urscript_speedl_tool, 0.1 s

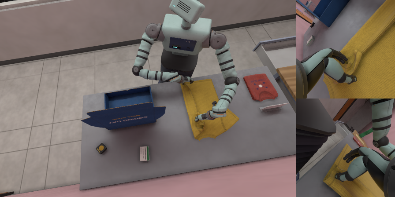R 267 1059 597, 21 98 4, 97 -21 15, 46, tips 13 10 104, 18 69 106, 3 69 105. L 342 1054 282, 25 97 3, 96 -25 12, 52, tips 13 -7 104, 18 -72 105, 3 -72 105. Base. Camera 1889, -5 92 40, 100 6 0

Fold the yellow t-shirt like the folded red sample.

speedl(in_tool([0.003, 0.021, 0.011, -0.18, -0.03, -0.01]), a=5) # right
rq_move(108) # right
set_thumb([0.000, 0.000, 0.000]) # right
set_index([0.000, 0.000, 0.000]) # right
set_middle([0.000, 0.000, 0.000]) # right
speedl(in_tool([0.010, 0.038, 0.013, -0.18, -0.01, -0.01]), a=5) # left
rq_move(90) # left
set_thumb([0.000, 0.000, 0.000]) # left
set_index([0.000, 0.000, 0.000]) # left
set_middle([0.000, 0.000, 0.000]) # left
set_base([0.000, 0.000, 0.00])
